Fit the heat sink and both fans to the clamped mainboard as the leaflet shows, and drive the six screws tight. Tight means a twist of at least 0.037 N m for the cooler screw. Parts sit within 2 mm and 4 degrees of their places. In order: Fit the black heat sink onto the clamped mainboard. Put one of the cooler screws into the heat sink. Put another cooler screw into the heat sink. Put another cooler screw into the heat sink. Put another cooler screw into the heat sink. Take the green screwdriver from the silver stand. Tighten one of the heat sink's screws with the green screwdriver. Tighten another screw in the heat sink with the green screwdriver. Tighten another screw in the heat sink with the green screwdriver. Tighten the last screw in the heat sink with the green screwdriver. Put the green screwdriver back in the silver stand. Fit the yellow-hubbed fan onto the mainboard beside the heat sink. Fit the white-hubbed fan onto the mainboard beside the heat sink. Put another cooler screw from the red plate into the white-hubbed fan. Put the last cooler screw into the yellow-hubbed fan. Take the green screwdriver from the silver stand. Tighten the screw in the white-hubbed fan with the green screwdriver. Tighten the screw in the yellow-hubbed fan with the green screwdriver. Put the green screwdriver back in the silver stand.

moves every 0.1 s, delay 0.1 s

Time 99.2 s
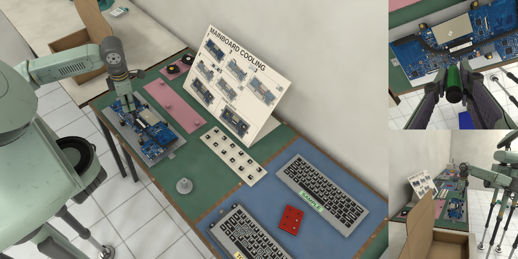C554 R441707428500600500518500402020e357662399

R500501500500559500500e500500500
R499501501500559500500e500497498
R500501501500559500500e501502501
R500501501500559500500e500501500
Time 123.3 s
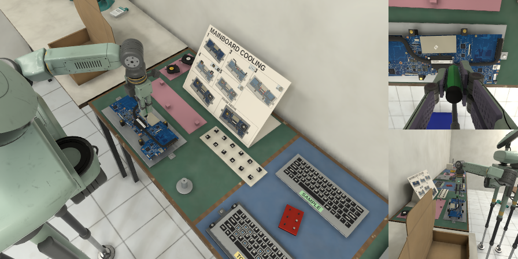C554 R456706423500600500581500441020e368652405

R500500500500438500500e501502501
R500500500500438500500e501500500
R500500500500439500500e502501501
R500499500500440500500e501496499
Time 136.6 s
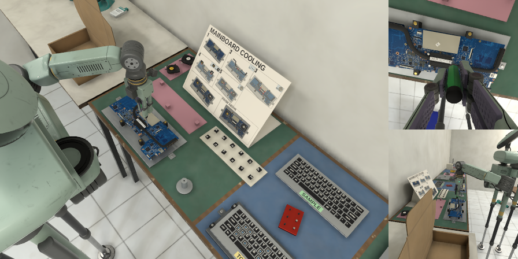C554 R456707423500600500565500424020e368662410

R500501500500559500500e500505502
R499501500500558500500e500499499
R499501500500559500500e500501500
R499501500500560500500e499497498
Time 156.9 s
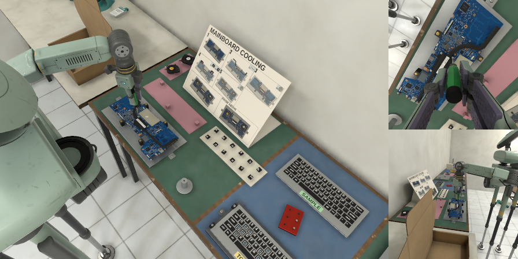C554 R446706435500600500526500597020e363652400

R499504500500504500500
R499504500500524500500
R500502500500546500500
R501501500500559500500e501526512
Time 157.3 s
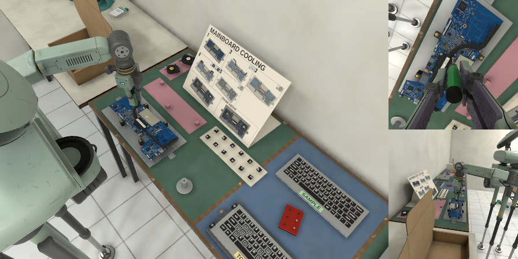C554 R446707435500600500546500589020e362656402

R500501500500562500500e500522509
R500501500500563500500e500510504
R500501500500562500500e500505502
R500501500500561500500e501499500
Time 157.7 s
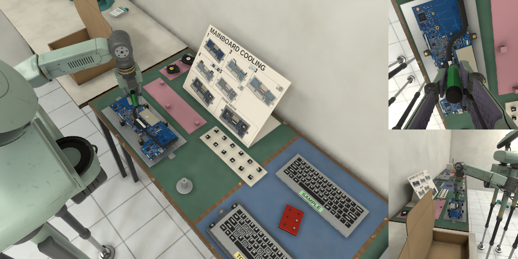C554 R446707435500600500597500523020e362662404

R500501500500562500500e500501500
R500501500500563500500e500497499
R500501500500563500500e500502501
R500501500500561500500e500499500
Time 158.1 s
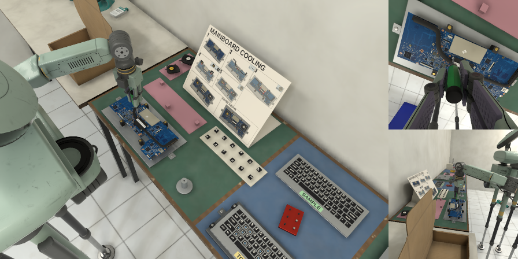C554 R446707435500600500580500439020e362662404

R500501499500561500500e500503501
R500501499500563500500e499499499
R500501500500562500500e500501500
R500501500500563500500e499499499
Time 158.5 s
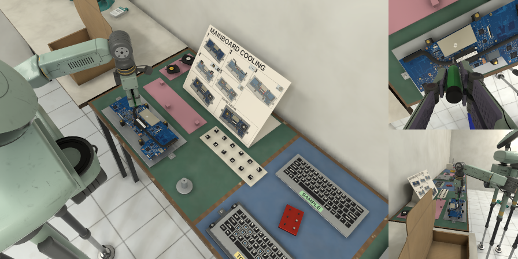C554 R446707435500600500506500400020e362662404

R500501500500563500500e500502501
R500501500500563500500e500499500
R500501500500563500500e500502501
R500501500500562500500e500498499
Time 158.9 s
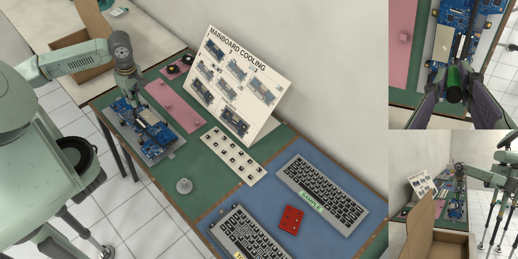C554 R446707435500600500427500432020e362662404

R500501500500561500500e499502500
R500501500500563500500e500501500
R500500500500558500500
R500498500500534500500e500505502
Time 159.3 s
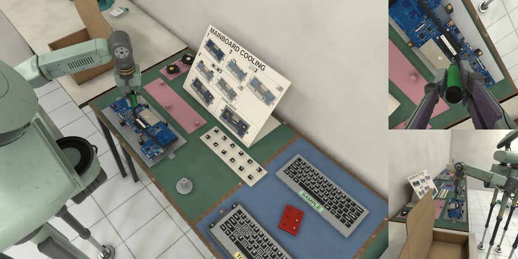C554 R446707435500600500401500512020e362663404

R500496500500507500500
R500496500500475500500
R500498500500452500500
R500500500500440500500
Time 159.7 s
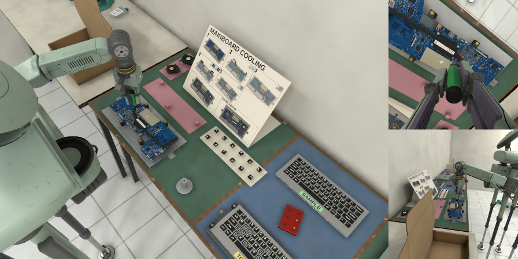C554 R446706435500600500400500508020e362659403

R500500500500440499500e500482491
R500500500500438500500
R500500500500439500500e500492496
R500499500500438500500e501495498
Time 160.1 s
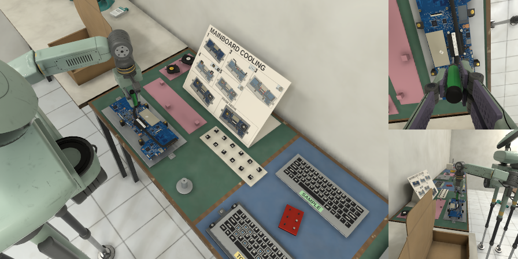C554 R446706435500600500429500430020e363652400

R501500500500440500500e499502501
R500500500500439500500e500501501
R500500500500439500500e501501501
R500500501500438500500e500503501
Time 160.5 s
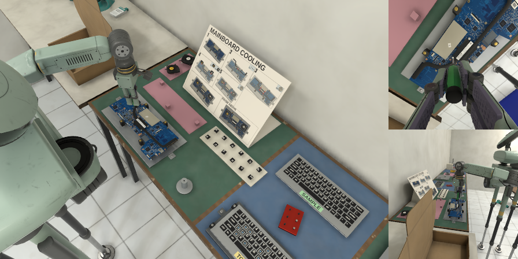C554 R446706435500600500506500400020e363653400

R500500501500438500500e501498499
R500500500500440500500e501499500
R500500500500438500500e500495498
R500500500500438500500e500502501
